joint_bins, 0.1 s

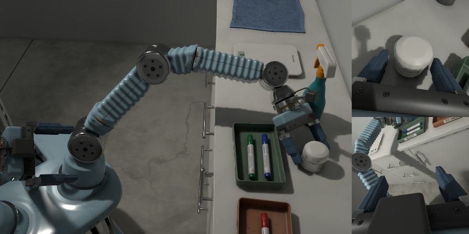R joints -56 -12 -11 107 22 45 -15, 333 49 193, 26 86 -43, 79 -45 -41, 94. L joints 47 19 11 65 33 52 110, 596 573 29, 82 -16 -55, -19 -98 0, 81. Torso joints 255. Camera 858 -101 796, -54 45 -71, 64 77 -1

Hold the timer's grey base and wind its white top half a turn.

128 128 128 128 128 128 128 255 128 128 128 129 128 127 127 206 128
